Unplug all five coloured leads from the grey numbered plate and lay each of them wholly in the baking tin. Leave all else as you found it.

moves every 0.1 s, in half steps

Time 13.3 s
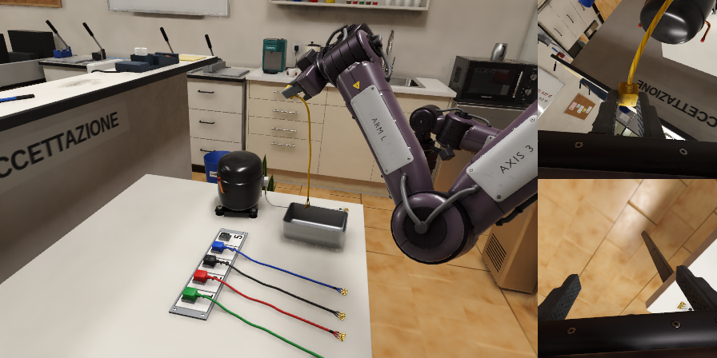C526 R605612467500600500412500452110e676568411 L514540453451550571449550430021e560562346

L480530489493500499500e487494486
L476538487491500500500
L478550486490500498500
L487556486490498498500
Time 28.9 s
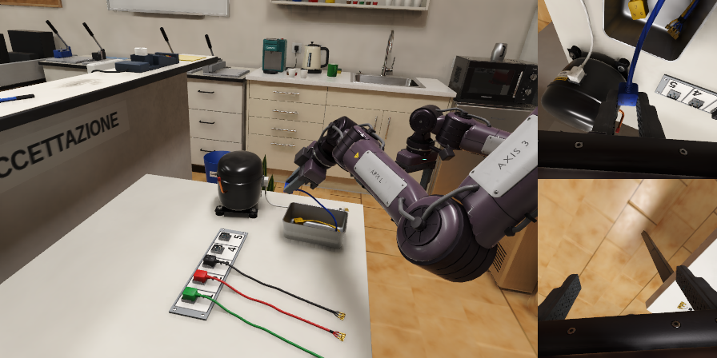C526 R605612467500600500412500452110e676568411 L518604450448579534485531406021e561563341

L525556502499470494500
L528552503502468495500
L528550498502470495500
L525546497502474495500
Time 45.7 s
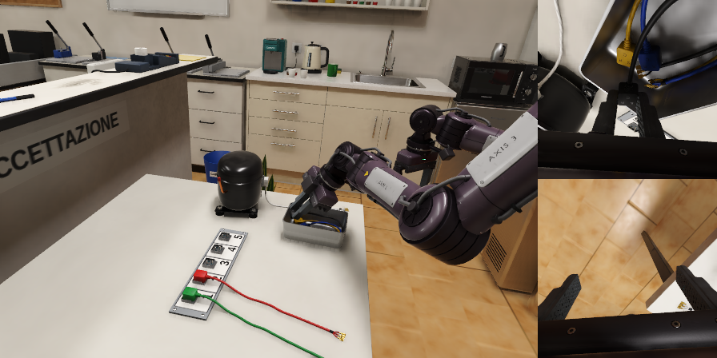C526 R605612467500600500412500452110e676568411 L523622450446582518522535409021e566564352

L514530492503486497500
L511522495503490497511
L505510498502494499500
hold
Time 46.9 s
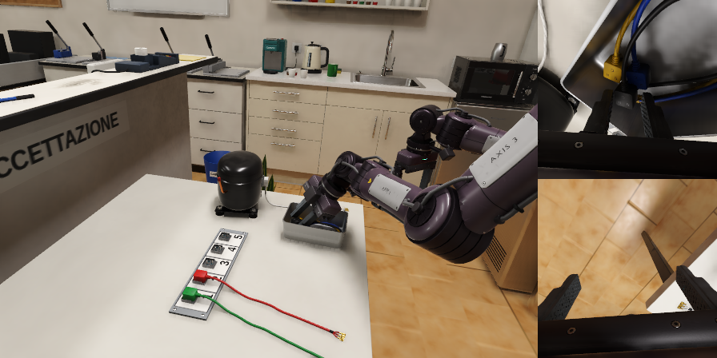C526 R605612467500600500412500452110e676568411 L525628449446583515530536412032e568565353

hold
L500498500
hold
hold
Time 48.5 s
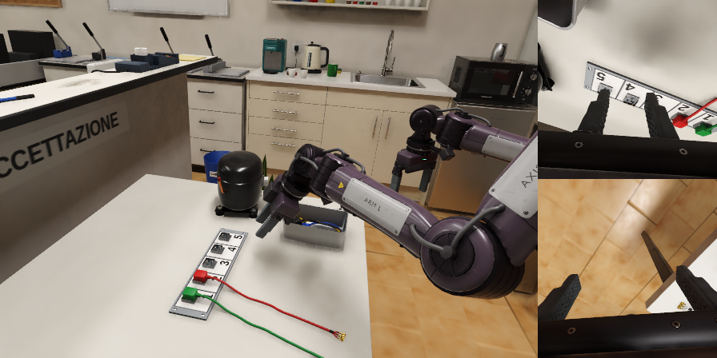C526 R605612467500600500412500452110e676568411 L498618422451586513502516401040e568566335

L426506424487518499500e489494481
L425506422487516501500e486492484
L428508423489516500500e483490488
L434512431488516499500
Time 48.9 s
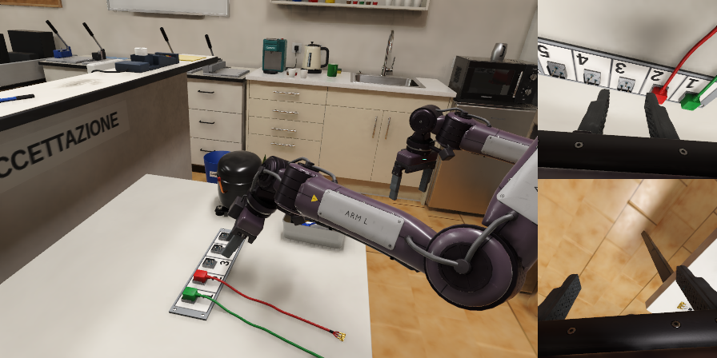C526 R605612467500600500412500452110e676568411 L481620405453588511488506401040e565565330

L441516443489514500500
L456528465494510501500
L468536484496506500500
L482534495
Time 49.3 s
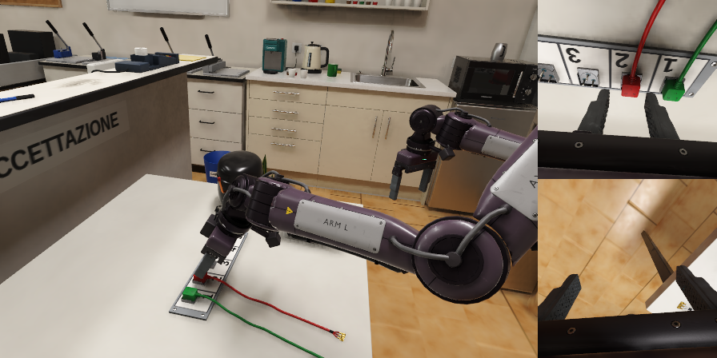C526 R605612467500600500412500452110e676568411 L471627397455589510480501402040e560562331

L490524498498502501500
L497512499
hold
hold
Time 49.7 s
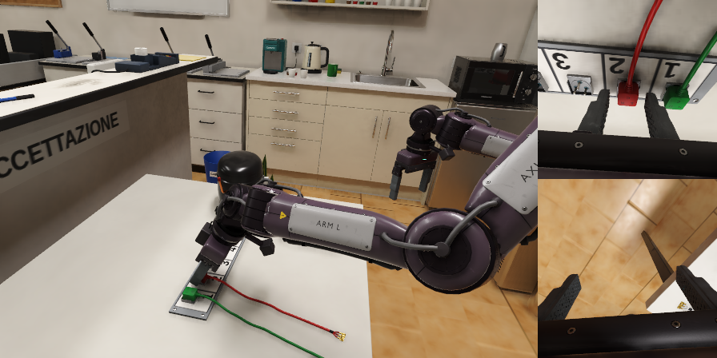C526 R605612467500600500412500452110e676568411 L469630397454589510479500402040e559561332

hold
hold
L504498500
hold
hold
hold
L504496498500500500460
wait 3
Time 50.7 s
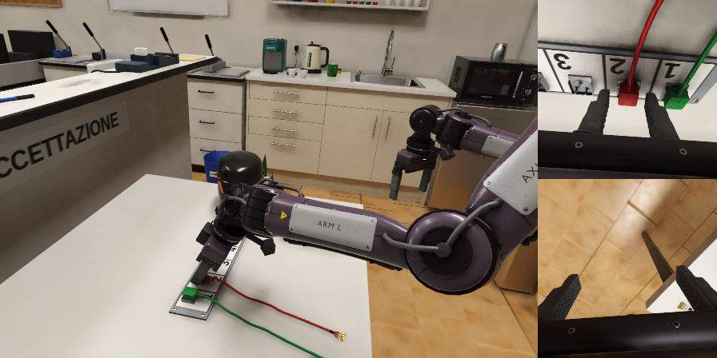C526 R605612467500600500412500452110e676568411 L469630397455589510479500402036e559561332

hold
L503498501
hold
hold
L503492501
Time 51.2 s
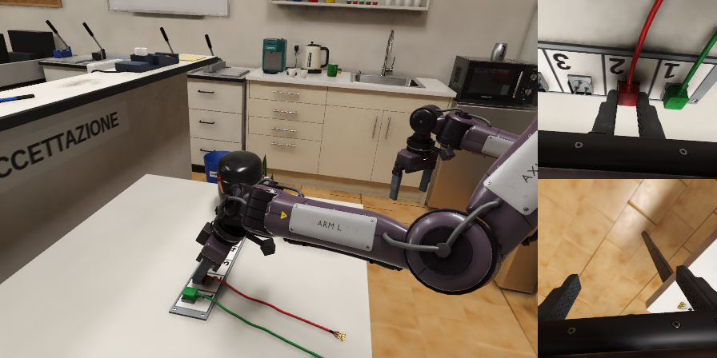C526 R605612467500600500412500452110e676568411 L469630397455589509479500402021e559561332

L503480501
L503466501
L503450501
L509430500503500507500
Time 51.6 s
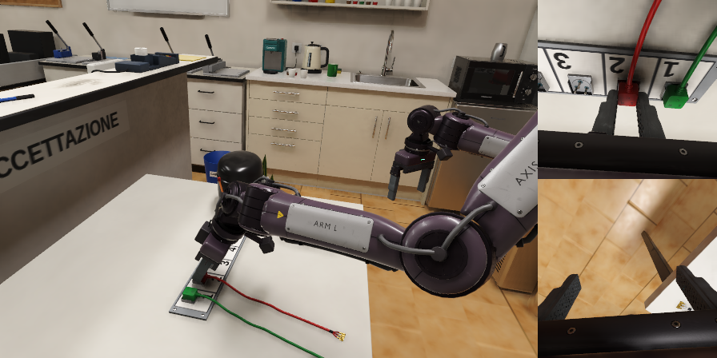C526 R604612468501600500412500452110e676568411 L469629397457590508479499402021e559562332

L519410503504500514500
L539432493501500513500
L541438493501500513500
L544430491501500513500
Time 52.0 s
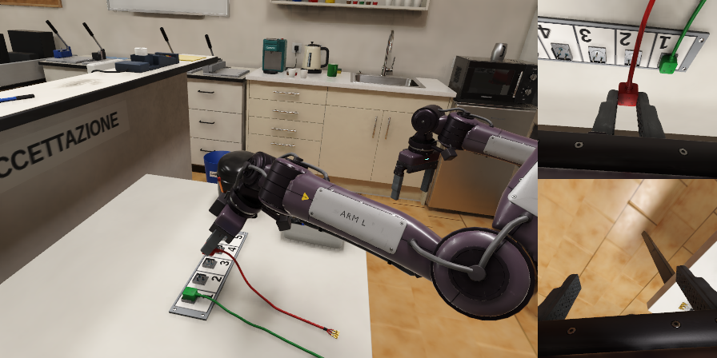C526 R606612467500600500412500452110e676568411 L474612397448585511479500402021e564563324

L554422489502500514500
R504498498 L560414493503500516500
L559408500506500517500
L552408509506502517500
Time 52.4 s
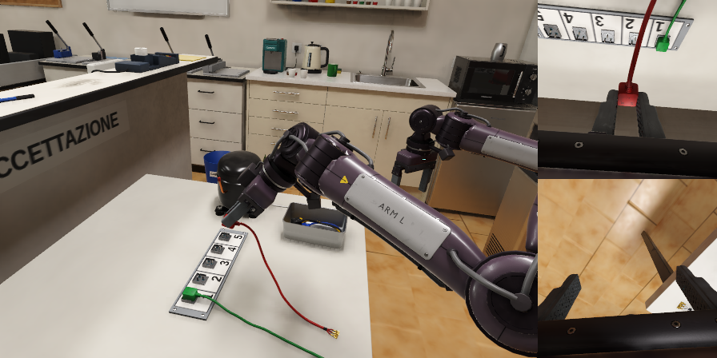C526 R605612467500600500412500452110e676568411 L486591396437576514479501402021e569562313

L540412521505504515500
L531420530506504513500
L526428534508506512500
L522436534511508510500
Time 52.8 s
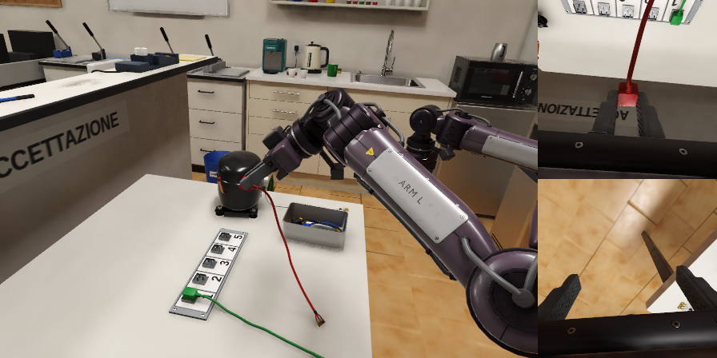C526 R605612467500600500412500452110e676568411 L494574402430568520475503403021e566560311

L519442533514508507500
R504498498 L517450534515510504500
L515456537515510504500e504514529
L514458546516512502500e503514540
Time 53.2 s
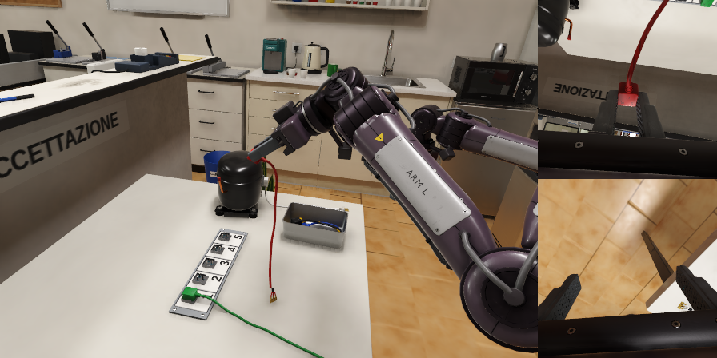C526 R605612467500600500412500452110e676568411 L497562410429563532468513406021e567563316

L516454561518514501500e508520558
L521450576522514499500e511522572
L528446586524514496500e507518583
L532444591524516496500e506512587
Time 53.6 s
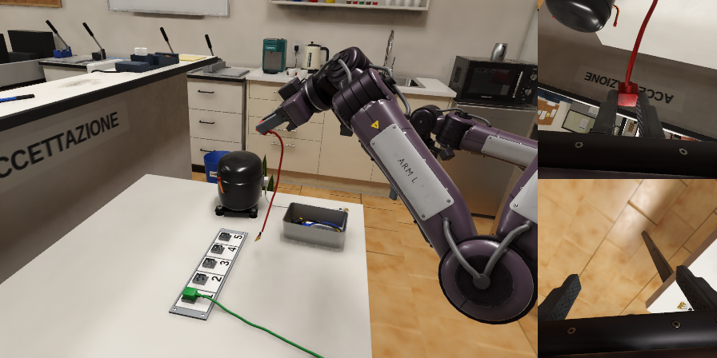C526 R605612467500600500412500452110e676568411 L501552427434557549459527413021e569567330

L537448591524516494500e511508587
L539454581521516493500e517504580
L540462565518514492500
L540472550514512492500
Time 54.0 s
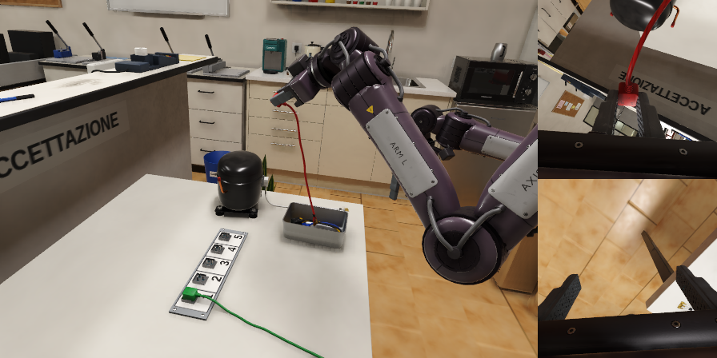C526 R605612467500600500412500452110e676568411 L508542445444552565451543424021e573568348

L535482535510510493500
L528488527508508494500
L519494527505504496500
L514498520503502497500
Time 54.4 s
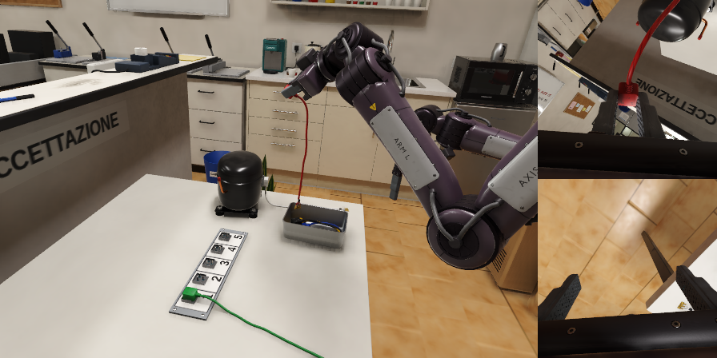C526 R605612467500600500412500452110e676568411 L514540452450550571449549429021e577568355

hold
hold
hold
hold
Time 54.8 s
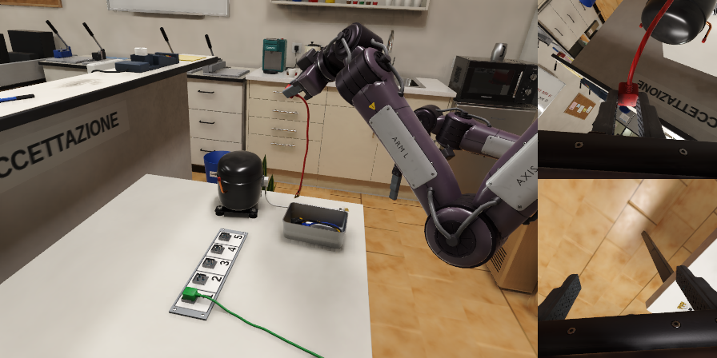C526 R605612467500600500412500452110e676568411 L514540453451550571450550430021e577568355

hold
L502498499
hold
hold
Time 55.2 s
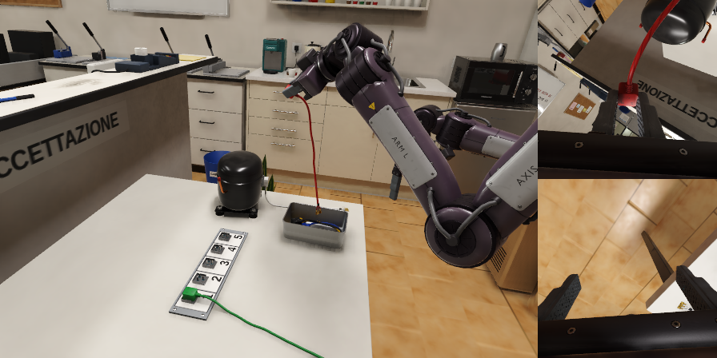C526 R605612467500600500412500452110e676568411 L514540454451550571450550430021e577568355

L503498497
hold
hold
hold
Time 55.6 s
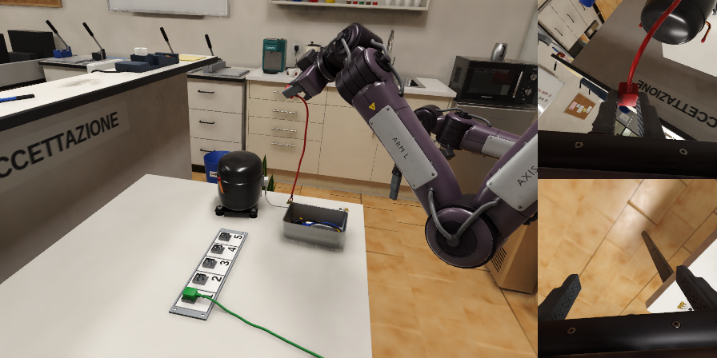C526 R605612467500600500412500452110e676568411 L514540453451550571450550430021e577569355

hold
hold
hold
hold
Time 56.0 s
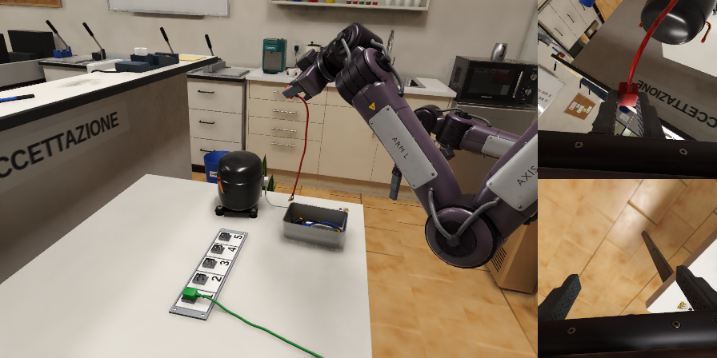C526 R605612467500600500412500452110e676568411 L514540453451550571450550430021e577568355

hold
hold
hold
hold
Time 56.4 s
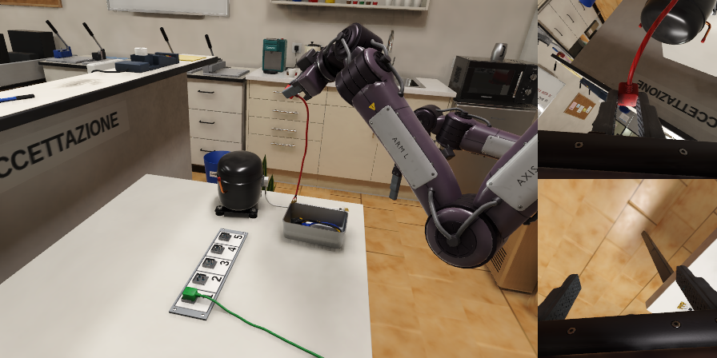C526 R605612467500600500412500452110e676568411 L514540453451550571450550430021e577568355

hold
hold
hold
hold
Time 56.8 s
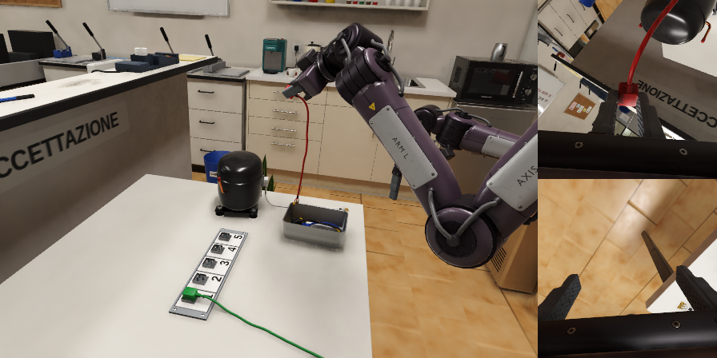C526 R605612467500600500412500452110e676568411 L514540453451550571450550430021e577568355

hold
hold
hold
hold
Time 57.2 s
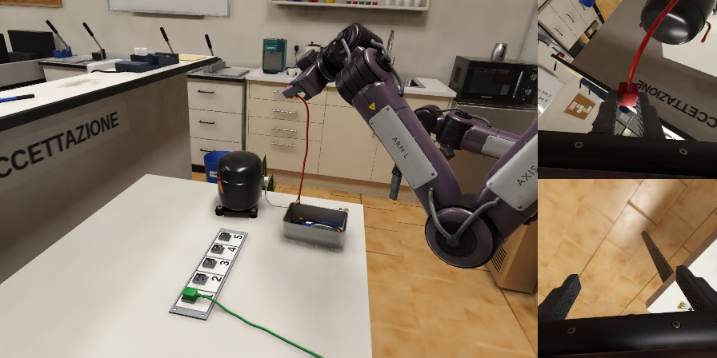C526 R605612467500600500412500452110e676568411 L514540453451550571450550430021e577568355

hold
hold
hold
hold
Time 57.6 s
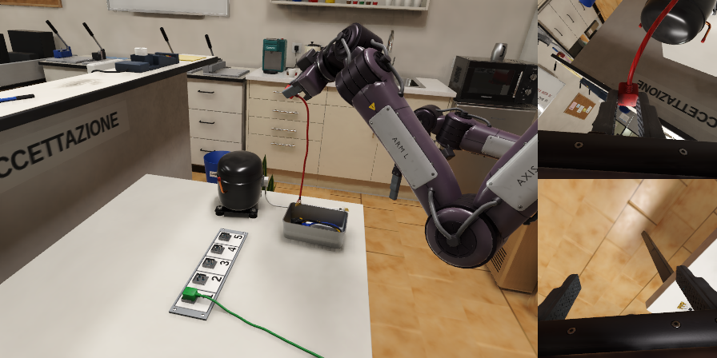C526 R605612467500600500412500452110e676568411 L514540453451550571450550430021e577568355

hold
hold
hold
hold
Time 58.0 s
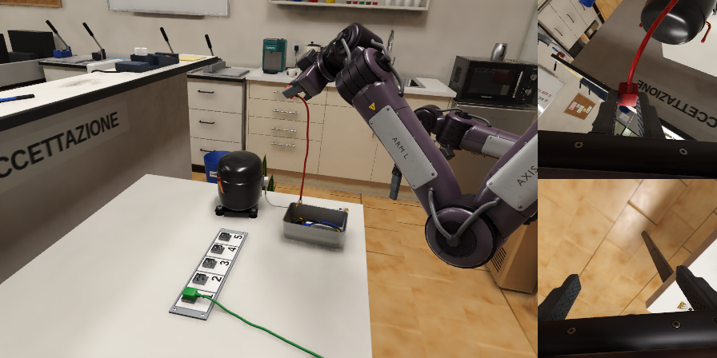C526 R605612467500600500412500452110e676568411 L514540453451550571450550430021e577568355

hold
hold
L498508495497500499500
L491520491496500500500
L485532487494500501500
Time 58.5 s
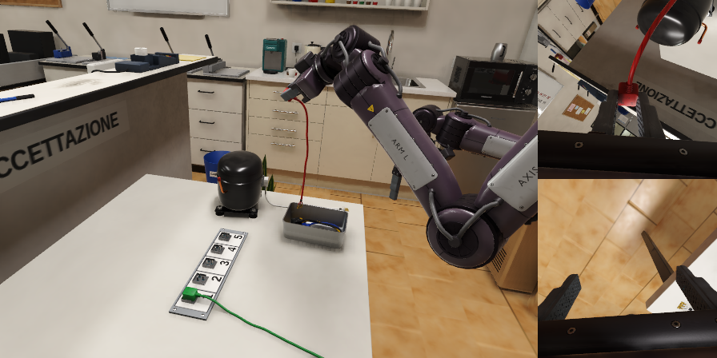C526 R605612467500600500412500452110e676568411 L513543453451552570450549429021e578569355

L483540481491500500500
L487548482490500498500
L495554485492498497500
L504560485492498497500
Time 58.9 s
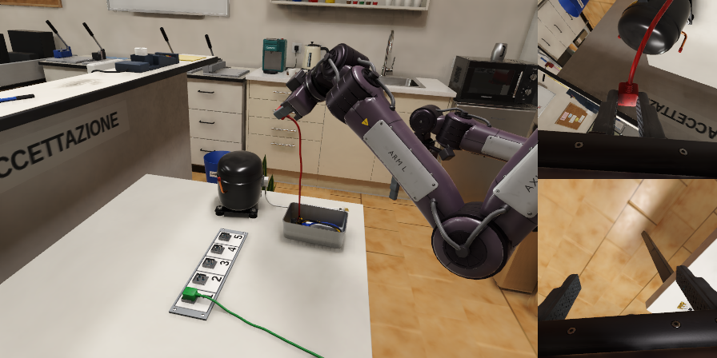C526 R605612467500600500412500452110e676568411 L510554449451557566451545426021e578570350

L516566486492498497500
L518570487491496495500
L520572491490492493500
L522576495488490492500e473490464
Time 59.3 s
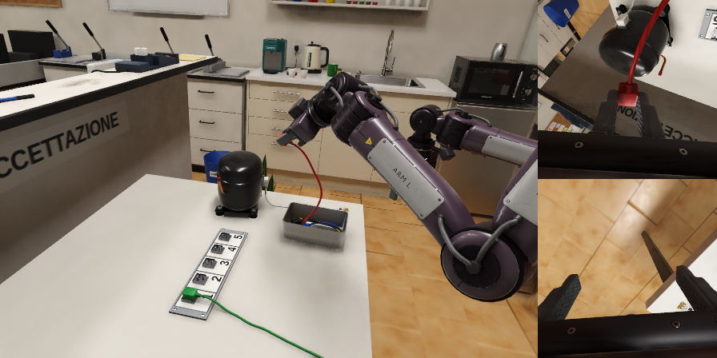C526 R605612467500600500412500452110e676568411 L513569447452563561455542421021e576570340

L521580497487488491500e471490476
L519580503487486491500e473490493
L519578507487486491500e474490505
L516572510487484491500e473488519
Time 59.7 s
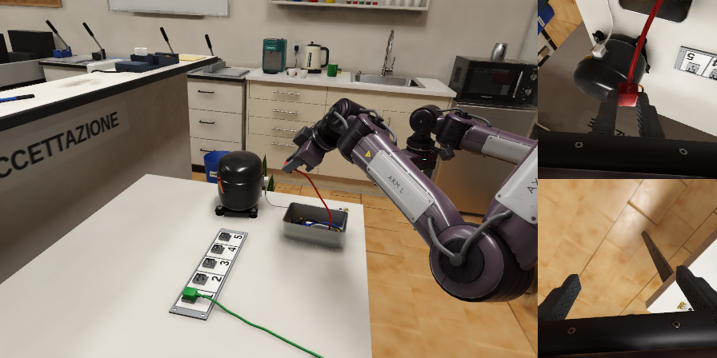C526 R605612467500600500412500452110e676568411 L516586447451571550465537414021e570568336

L514570511487480491500
L514564511490476493500
L515558513493474494500
L516552515497472493500
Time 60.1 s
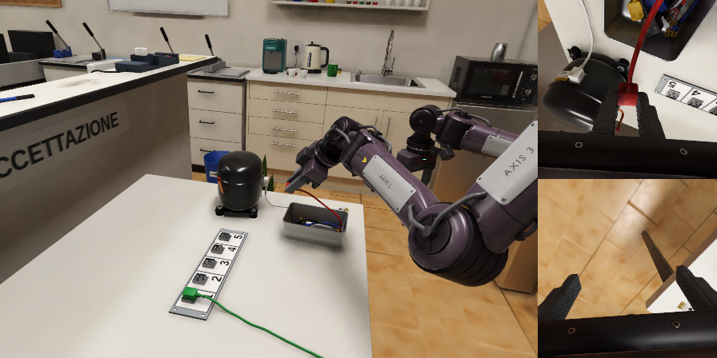C526 R605612467500600500412500452110e676568411 L519603450448579534485531406021e565565343

L516546517501470493500
L517544514502470495500
L518544510502472495500
L519542507504476494500
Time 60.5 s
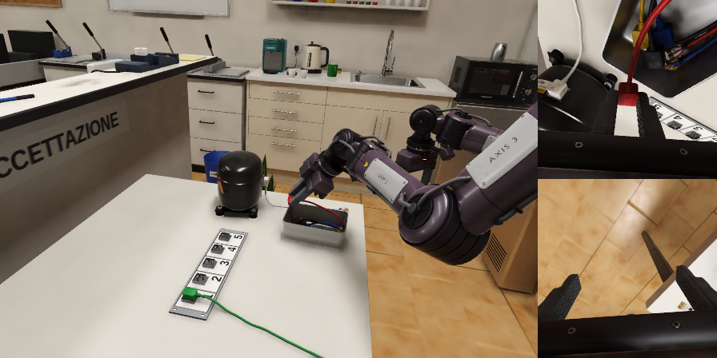C526 R605612467500600500412500452110e676568411 L522614454446581522508532406021e566564352

L517540503506478495500
L519538503506480495500
L518536501505480496500
L515530500503484497500
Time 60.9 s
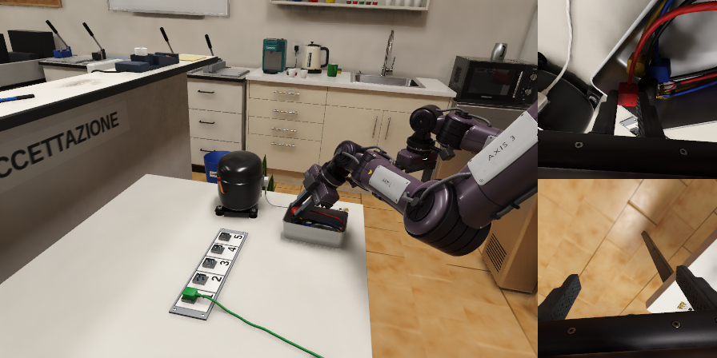C526 R605612467500600500412500452110e676568411 L525623454446582517525535410021e569565358

L512522501503490497511
L512524497500496496500
hold
hold
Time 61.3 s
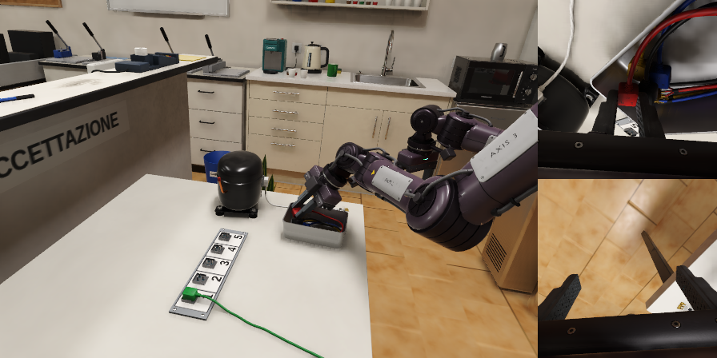C526 R605612467500600500412500452110e676568411 L525623455444581516530538412021e570564360

R499500503
hold
hold
L507522492
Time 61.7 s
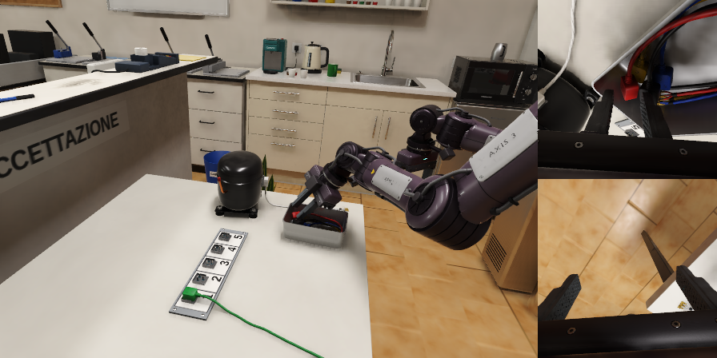C526 R605612467500600500412500452110e675568412 L526623456445582516530537412031e570564360

R502500499
hold
hold
hold
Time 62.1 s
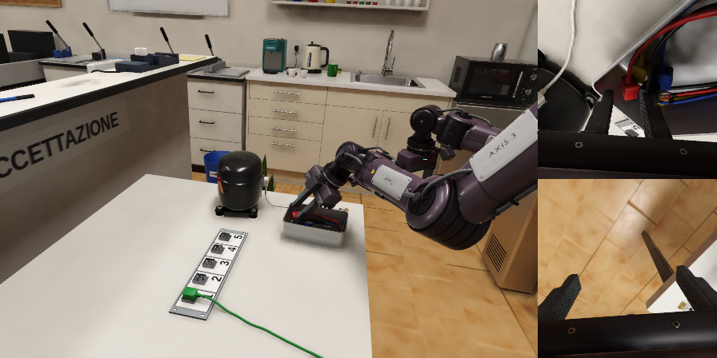C526 R605612467500600500412500452110e676568412 L526623456445582516530537412031e570564360

hold
hold
hold
hold
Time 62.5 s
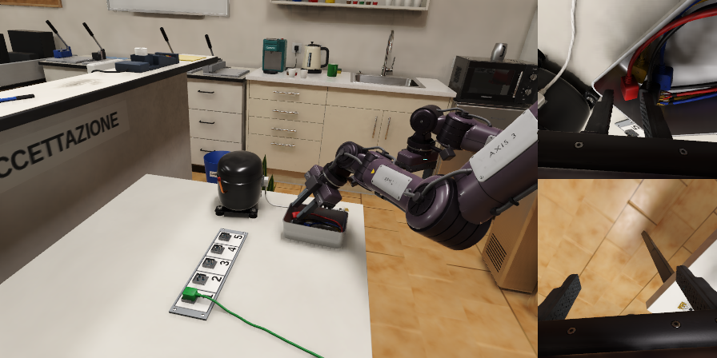C526 R605612467500600500412500452110e676568412 L526623456445582516530537412031e570564360

hold
hold
L505508491498502496500
L503492488497504497500
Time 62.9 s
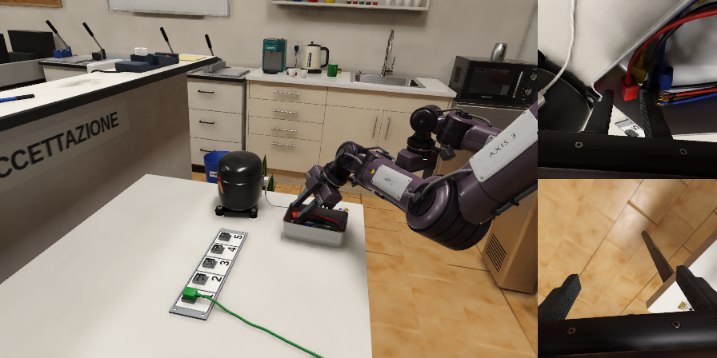C526 R605612467500600500412500452110e676568412 L526623455446583515529536411031e570564360

L492470482493510499500
L481454473490516498500
L468464453488516499500
L455482435488516499508
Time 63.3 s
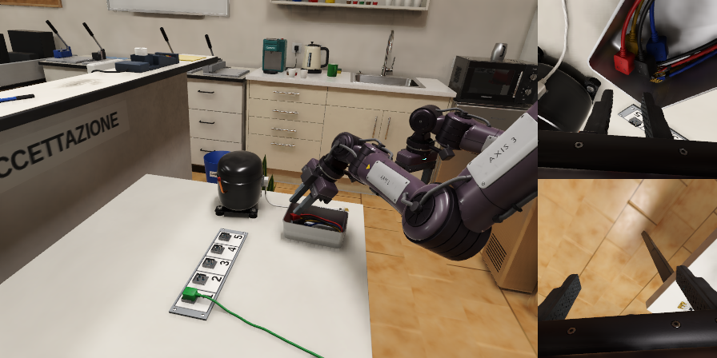C526 R605612467500600500412500452110e676568411 L522616449448584515521529407032e567565353

L445494426489516500500
L438502421489516500500e500506443
L437506419489514500500
L439506418491514500500
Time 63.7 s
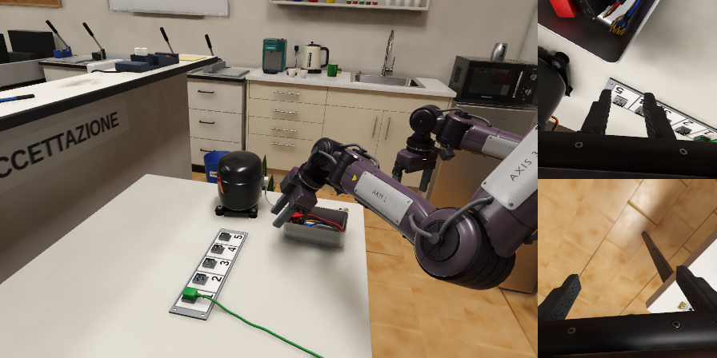C526 R605612467500600500412500452110e676568411 L508616432450586514510521403040e568567339

L440506420491514500500
L440506420489512500500
L440506420489512500500
L439506418489514500500
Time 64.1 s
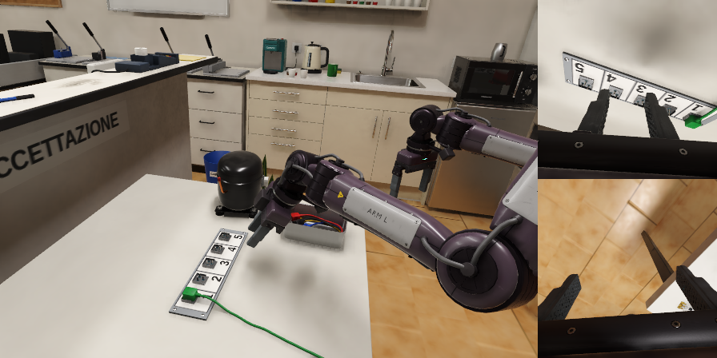C526 R605612467500600500412500452110e676568411 L494618414452587512499514401040e571568331

L437504419491514500500
L437504419491514500500
L440506420489514500500e484492483
L440506422489512500500e476488485
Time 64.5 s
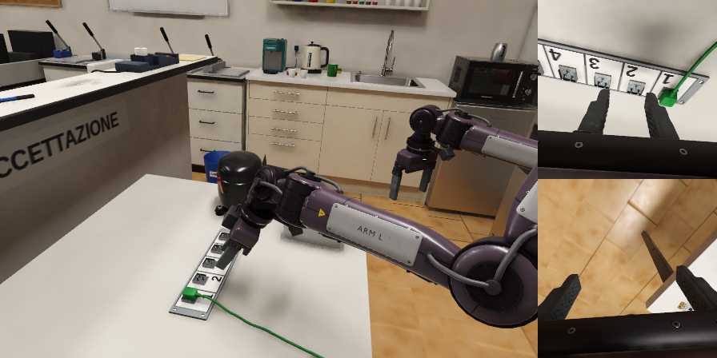C526 R605612467500600500412500452110e676568411 L480620396453588511488506401040e571567327

L445508431492512501500
L453516444494510501500
L465528465496506500500
L476534485496504500500
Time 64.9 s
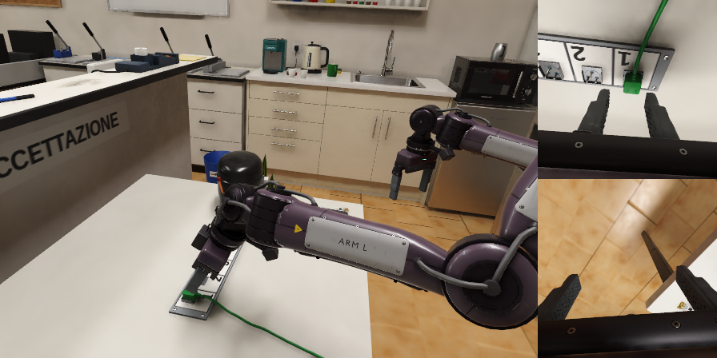C526 R605612467500600500412500452110e676568411 L469624384454588510481501402040e566565326

L485532496
L491524500
L498512501
L502500499501502502500
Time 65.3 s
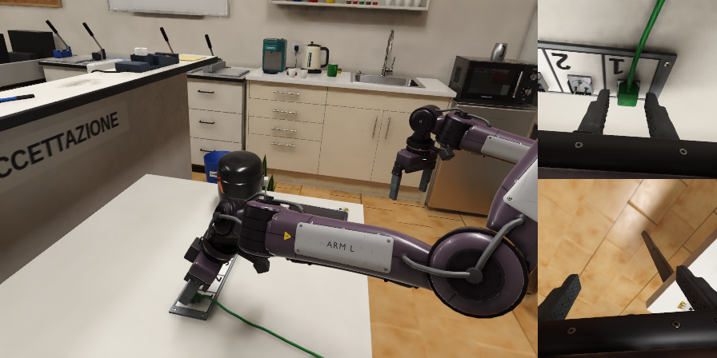C526 R605612467500600500412500452110e676568411 L466630383455589509480500402040e564564327

hold
L504498498500500500500
hold
hold
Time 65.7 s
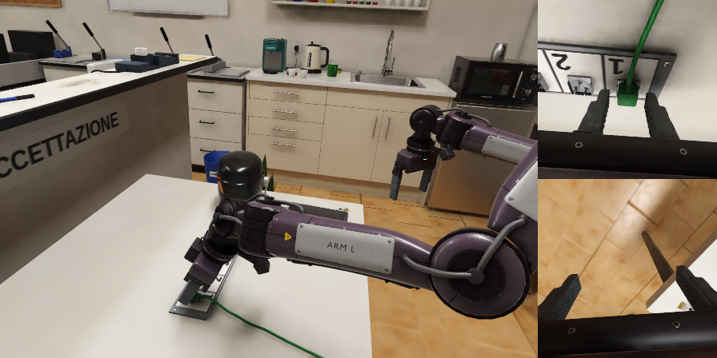C526 R605612467500600500412500452110e676568411 L466630383454588510479500402040e564564327

R502498499
hold
hold
hold
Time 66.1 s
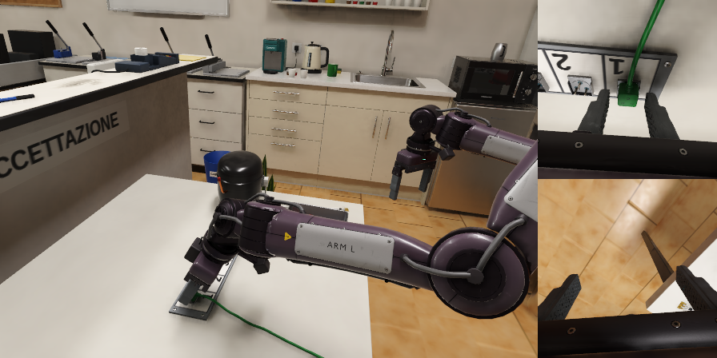C526 R605612467500600500412500452110e676568411 L466630383454588510479500402040e564564327

hold
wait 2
L502496499500500500460
hold
hold
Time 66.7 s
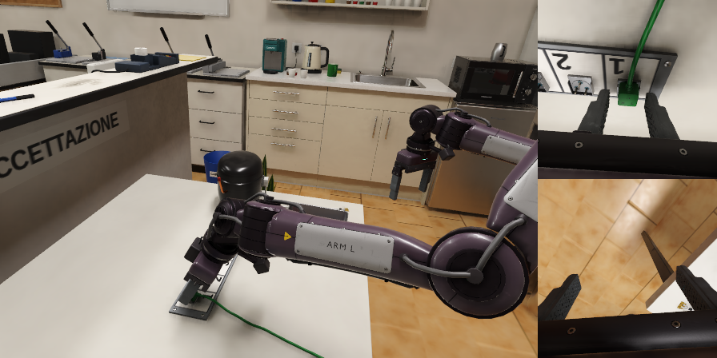C526 R605612467500600500412500452110e676568411 L466630383454589510479500402040e564564327

hold
hold
hold
hold
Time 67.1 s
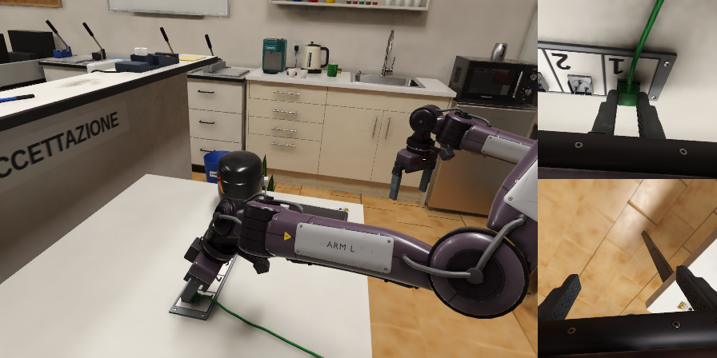C526 R605612467500600500412500452110e676568411 L466630383454589510479500402021e564564327

L502490499
L502480499
L502466499
L504450498
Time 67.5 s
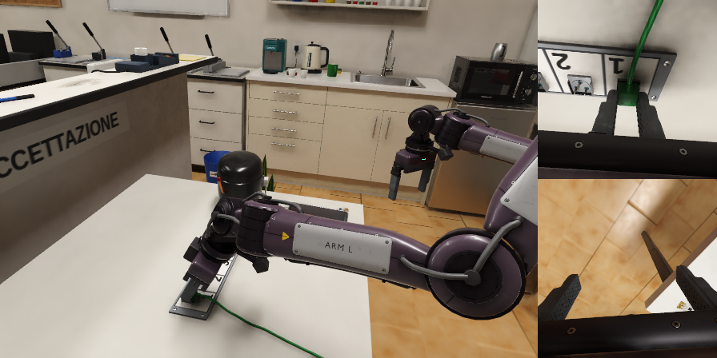C526 R604612467500600500412500452110e676568411 L466630383456589509479500402021e564564327

L511426500501500508500
L520404500504500514500
L539422493504500514500
L539430493502500514500
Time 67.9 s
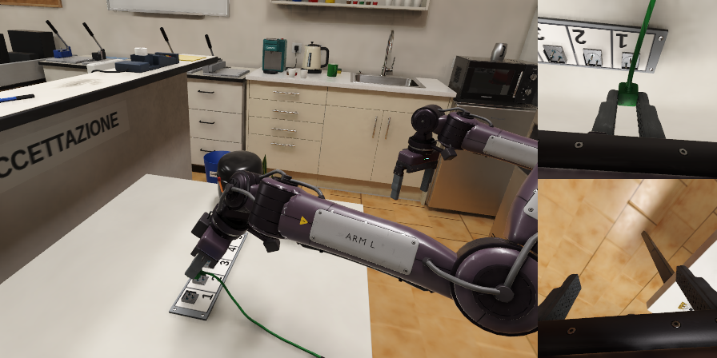C526 R606612467500600500412500452110e676568411 L470614383449585511479500402021e569565322

L542426492502500514500
L551420492502500514500
L558414493503500516500e531496453
L562408496504500518500e525490454
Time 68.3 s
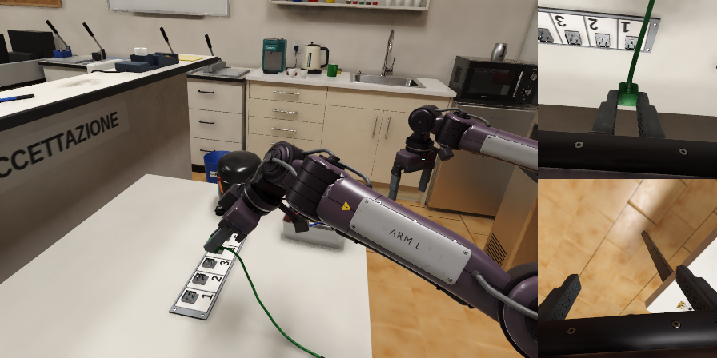C526 R604612467500600500412500452110e676568412 L480596382439578513479500402021e578566312

L557410505505502515500e516488462
L549414517505504515500e500486471
L541420528505504515500e488486479
L538428536506504513500e482488489
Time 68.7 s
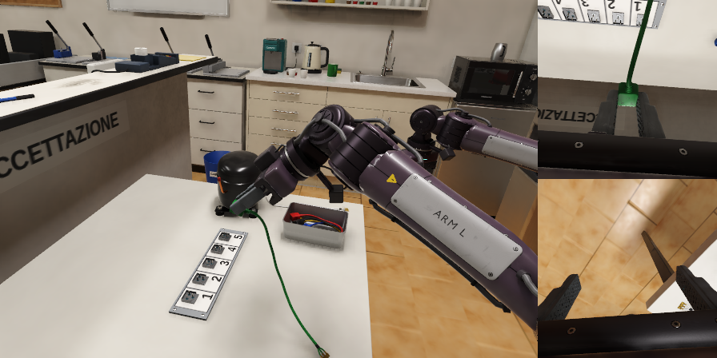C526 R605612467500600500412500452110e676568412 L491577385430570517477501403021e579563305

L532434542507504510500e474490501
L526438548509506509500e467494510
L520444555510508508500e466498522
L516454559511508506500e472504535
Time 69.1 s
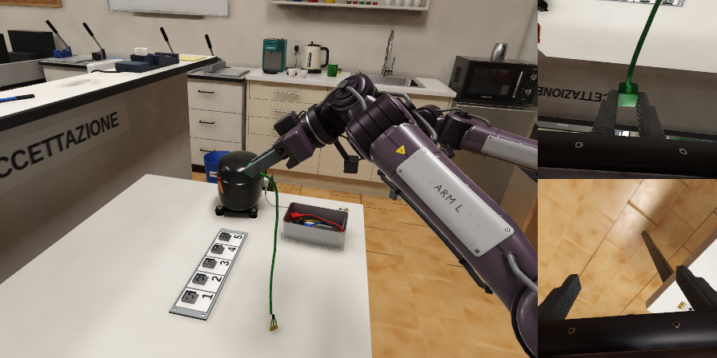C526 R605612467500600500412500452110e676568412 L496564396426563524472505404021e573561306

L514460570514510502500e481514550
L517464580519514498500e491522563
L522466589523516496500e501526574
L529464594524516494500e509528584
